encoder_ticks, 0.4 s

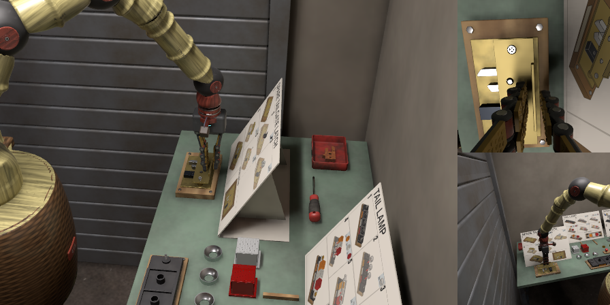R joints -35 31 35 80 0 34 -52, 531 347 62, 0 0 -100, 100 -6 0, 16. Torso joints 263. Base. Camera 647 -972 1078, -4 80 -59, 100 5 0
1653,2397,2447,2956,2049,2436,1455,16,263,0,0,2048

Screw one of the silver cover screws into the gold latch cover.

1657,2370,2444,2974,2049,2450,1323,16,263,0,0,2048
